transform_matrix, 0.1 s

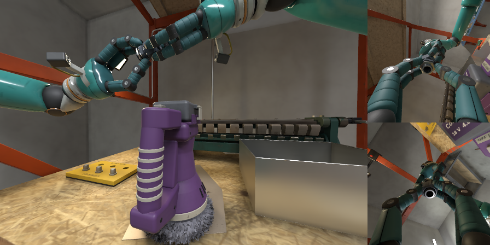R 450 57 1250, 18 92 -35, -81 -6 -58, 20, tips 0 -19 145, 12 16 146, -12 19 146. L 455 92 1236, -18 -92 36, -23 -31 -92, 22, tips 0 19 145, 12 -20 146, -12 -20 147. Base. Camera 198 1 1105, 100 1 -1, 1 -100 0
right matrix: 0.559 -0.810 0.179 0.450 -0.386 -0.063 0.920 0.057 -0.734 -0.583 -0.348 1.250; gripper: 0.020; thumb: 0.000 -0.019 0.145; index: 0.012 0.016 0.146; middle: -0.012 0.019 0.146
left matrix: -0.957 -0.229 -0.181 0.455 0.248 -0.314 -0.916 0.092 0.153 -0.922 0.357 1.236; gripper: 0.022; thumb: 0.000 0.019 0.145; index: 0.012 -0.020 0.146; middle: -0.012 -0.020 0.147
base: 0.000 0.000 0.000

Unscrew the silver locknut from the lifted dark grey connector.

right matrix: 0.128 -0.975 0.181 0.450 -0.361 0.124 0.924 0.058 -0.924 -0.184 -0.336 1.251; gripper: 0.005; thumb: 0.000 0.006 0.133; index: 0.012 0.000 0.140; middle: -0.012 -0.006 0.136
left matrix: -0.952 0.237 -0.193 0.455 0.089 -0.389 -0.917 0.091 -0.292 -0.890 0.349 1.235; gripper: 0.007; thumb: 0.000 0.013 0.143; index: 0.012 -0.015 0.145; middle: -0.012 -0.013 0.145
